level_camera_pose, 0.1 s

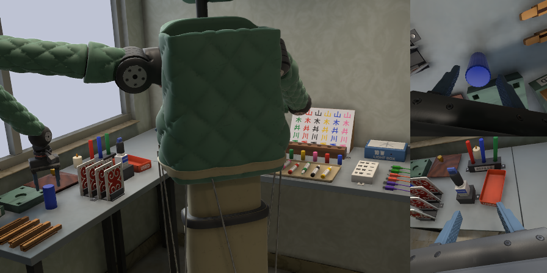R -230 539 2036, -73 65 20, 26 0 96, 66. L -664 674 1708, 0 100 0, -88 0 -47, 70. Base. Camera 771, -1 28 96, 100 5 0
R443635759427565520526500596066 L334669677500600500412500453070 B500500500

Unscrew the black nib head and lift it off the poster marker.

L334655677501600500412500453070
